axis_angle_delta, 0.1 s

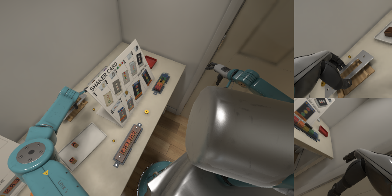R 399 -522 931, 29 -25 -92, 95 -7 32, 96, tips 15 -12 123, 21 106 124, 4 106 125. L 703 274 846, 0 0 -100, -88 -48 0, 39, tips 15 -20 124, 22 -73 125, 4 -73 125. Base. Camera 167 146 1528, 43 -33 -84, -55 -83 4

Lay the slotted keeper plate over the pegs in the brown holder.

right position: 0.0 0.0 0.0; thumb: 0.0 0.0 0.0; index: 0.0 0.0 0.0; middle: 0.0 0.0 0.0
left position: -0.6 1.8 5.3; rotation: 0.08 -0.11 -0.99 6.2; gripper: 2.4; thumb: 0.1 -1.7 -0.4; index: 0.0 1.3 -0.3; middle: 0.0 0.7 -0.2
base: 0.0 0.0 0.0
